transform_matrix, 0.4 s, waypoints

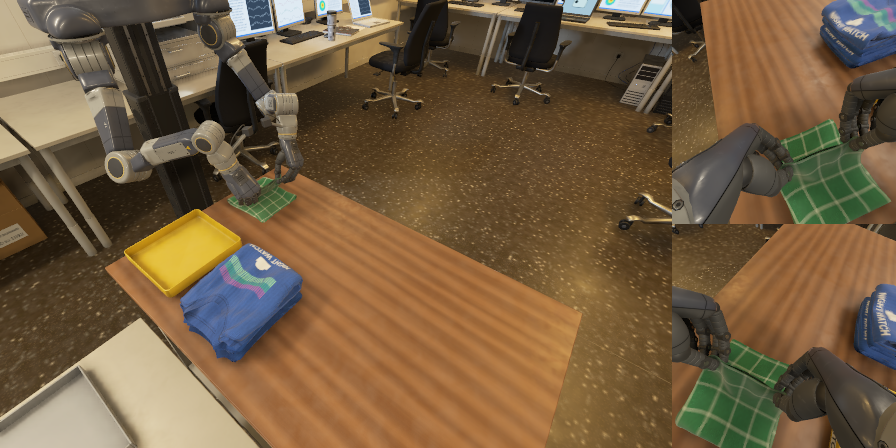R 500 -56 873, -39 30 -87, 91 1 -41, 0, tips 16 38 124, 21 53 126, 4 49 126, -12 47 121, -28 49 109. L 499 60 874, -38 -37 -85, -91 -1 41, 0, tips 15 -43 123, 22 -55 125, 4 -54 125, -13 -49 122, -28 -52 109. Base. Camera 1228 -529 1514, -46 57 -68, 77 64 1
right matrix: 0.113 0.913 -0.391 0.500 0.953 0.012 0.302 -0.056 0.280 -0.407 -0.869 0.873; gripper: 0.000; thumb: 0.016 0.038 0.124; index: 0.021 0.053 0.126; middle: 0.004 0.049 0.126; ring: -0.012 0.047 0.121; little: -0.028 0.049 0.109
left matrix: 0.161 -0.912 -0.377 0.499 -0.931 -0.013 -0.366 0.060 0.329 0.410 -0.851 0.874; gripper: 0.000; thumb: 0.015 -0.043 0.123; index: 0.022 -0.055 0.125; middle: 0.004 -0.054 0.125; ring: -0.013 -0.049 0.122; little: -0.028 -0.052 0.109
base: 0.000 0.000 0.000

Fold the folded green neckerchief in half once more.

right matrix: 0.127 0.890 -0.438 0.518 0.953 0.013 0.302 -0.055 0.274 -0.456 -0.847 0.856; thumb: 0.016 0.047 0.121; index: 0.021 0.049 0.124; middle: 0.004 0.046 0.124
left matrix: 0.176 -0.890 -0.420 0.513 -0.930 -0.011 -0.367 0.061 0.322 0.455 -0.830 0.858; thumb: 0.017 -0.054 0.118; index: 0.021 -0.046 0.122; middle: 0.004 -0.050 0.123
